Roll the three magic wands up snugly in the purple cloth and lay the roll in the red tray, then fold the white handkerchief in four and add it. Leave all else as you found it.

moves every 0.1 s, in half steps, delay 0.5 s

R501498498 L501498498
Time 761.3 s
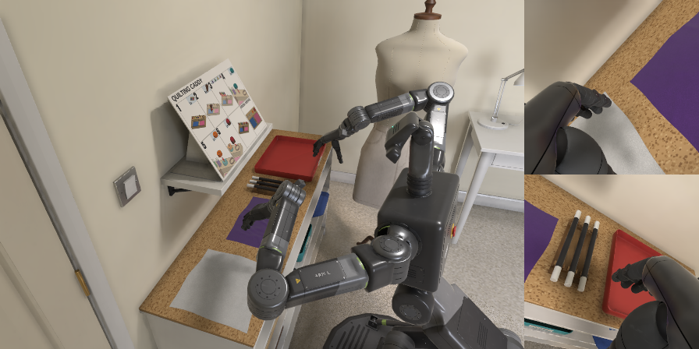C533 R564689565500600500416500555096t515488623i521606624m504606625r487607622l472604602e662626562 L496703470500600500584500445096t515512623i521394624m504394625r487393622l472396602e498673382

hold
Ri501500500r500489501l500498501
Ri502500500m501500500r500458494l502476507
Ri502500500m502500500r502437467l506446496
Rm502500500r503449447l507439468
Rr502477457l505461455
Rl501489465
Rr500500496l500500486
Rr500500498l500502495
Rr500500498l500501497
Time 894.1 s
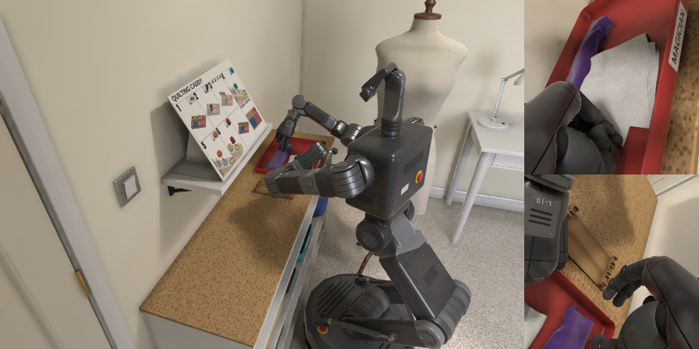C533 R521707625470595510467500405040t515519624i524574625m506574625r490541565l479539559e603691615 L546738613486599505535509407000t521456580i517450625m506456575r490460566l478461560e510693526

R500496498t500486500i500514500m500514500 L501476496i500504499
R500494498t500483500i500517500m500517500 L500452498
R501492498t500482500i500517500m500517500 L501436498i500500501
R501492496t501485500i500517499m500517500 L509428496500504502500i500498501
Rt500488499m500512500 L522428490501508506500e494462516
R500494498 L539436482499516513500
R501494498t500497499 L555446474498524517500
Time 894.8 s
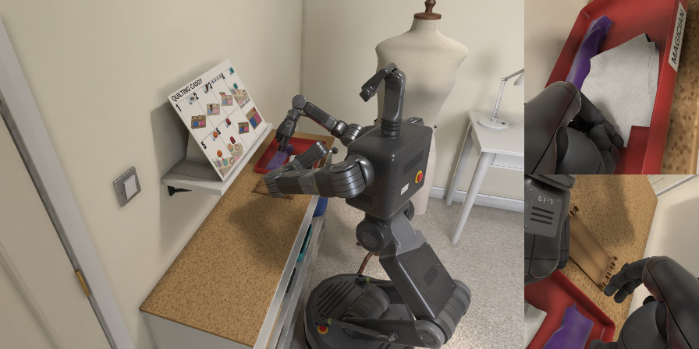C533 R521707625470595510467500405057t515511624i524583625m507583625r490541565l479539559e603691615 L546737613487599504535509407000t521456580i517453624m506456575r490460566l478461560e510693526

R501494498 L566456469499528519500
R501494498 L572460467499530521500
R500494498 L570462468499530521500e518460531
R500494498 L565466471499528519500e515440533
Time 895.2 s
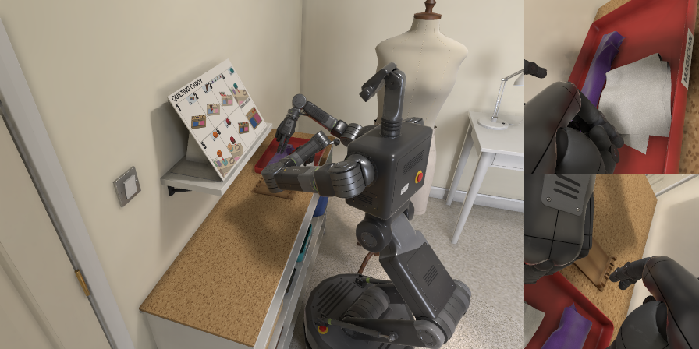C533 R521706625470595510467500405096t515491624i524605625m507604626r490541565l479539559e602690615 L547724612485599505533510406000t521456580i517452625m506456575r490460566l478461560e509687528

R500494498 L550472477498522515500e513444528
L536480481499516511500
L519488487
R499498496 L507494494
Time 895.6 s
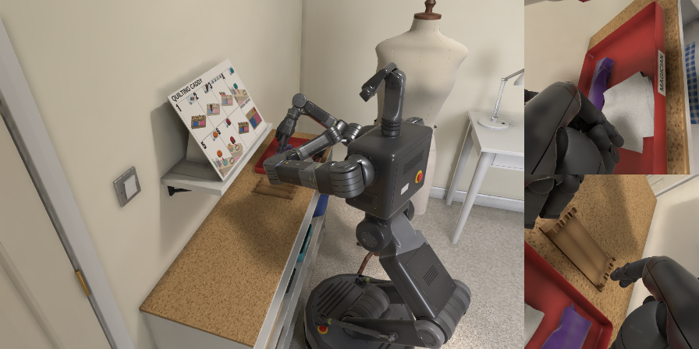C533 R521706625470595510468500405096t515488623i524606624m507606626r490541565l479539559e602690615 L559715607474596508514512402000t521456580i517452625m506456575r490460566l478461560e511681533

L500498498500500500500
hold
hold
hold
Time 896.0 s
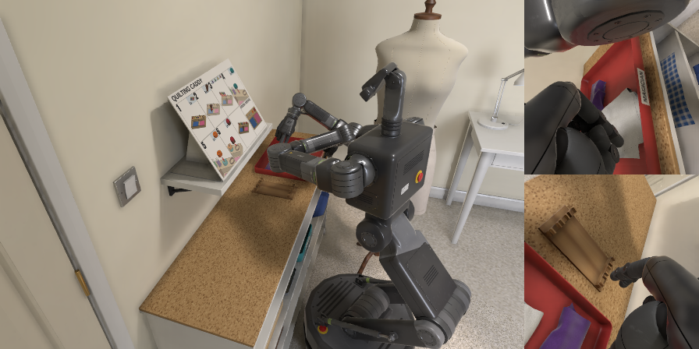C533 R521705625470595510467500405096t515488623i524606624m507606626r490541565l479539559e602690615 L569709603465593512497512401000t521456580i517452625m506456575r490460566l478461560e514672539

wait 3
Lt500500510i499490503m500500505
Lt498510531i500474504m499494524
Lt496535542i502455502m499469545
Lt495553531i505454498m500443543l501500500
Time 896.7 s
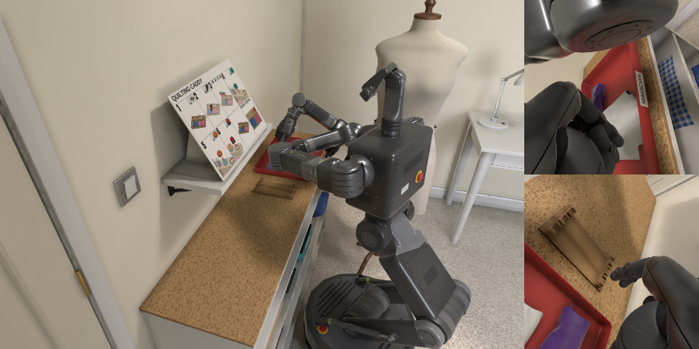C533 R521705625470595510467500405096t515488623i524606624m507606626r490541565l479539559e602690615 L570709603464593512496512401000t521456580i517452625m506456575r490460566l478461560e514671539

Lt496546512i505470497m501444524
Lt498524500i504484496m501469505
Lt500509498i503493498m501488499
hold
Lm500497500
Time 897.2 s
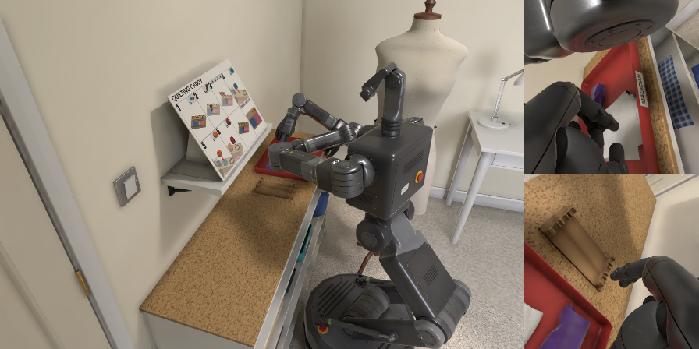C533 R521705625470595510467500405096t515488623i524606624m507606626r490541565l479539559e602690615 L570709603464593512496512401031t518476619i518419629m505441612r490460566l478461560e514671539

hold
hold
hold
hold
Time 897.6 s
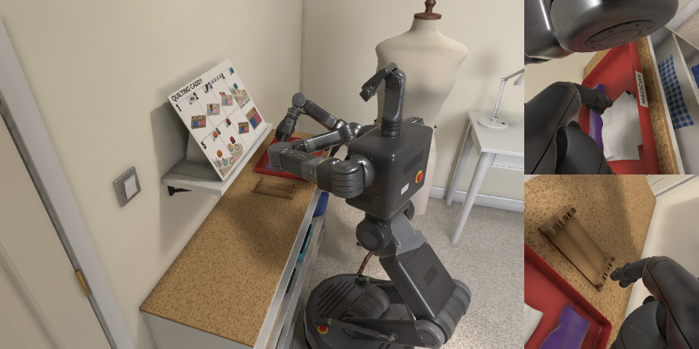C533 R521705625470595510467500405096t515488623i524606624m507606626r490541565l479539559e602690615 L570709603464593512496512401096t515512623i524394624m506395625r490460566l478461560e514671539

hold
hold
hold
hold
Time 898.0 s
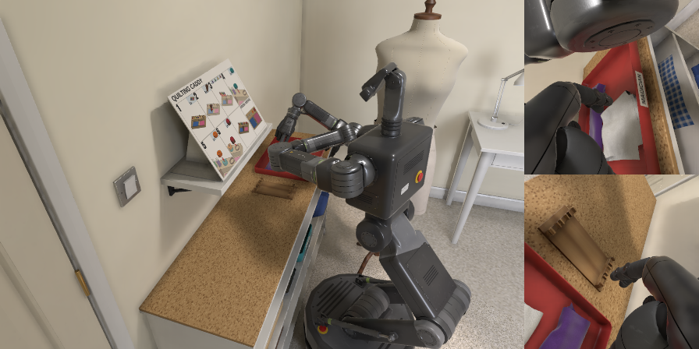C533 R521705625470595510467500405096t515488623i524606624m507606626r490541565l479539559e602690615 L570709603464593512496512401096t515512623i524394624m506394625r490460566l478461560e514671539

hold
hold
hold
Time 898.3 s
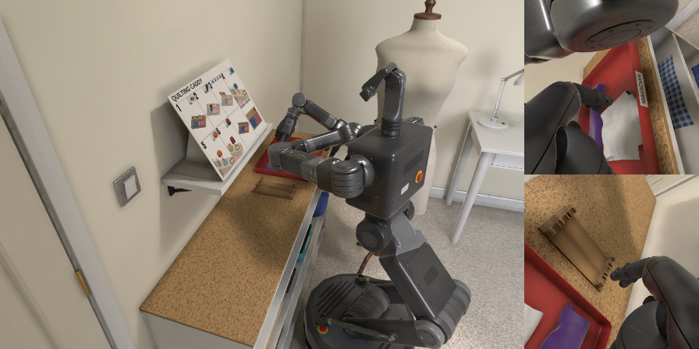C533 R521705625470595510467500405096t515488623i524606624m507606626r490541565l479539559e602690615 L570709603464593512496512401096t515512623i524394624m506394625r490460566l478461560e514671539

hold
hold
hold
hold
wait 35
done
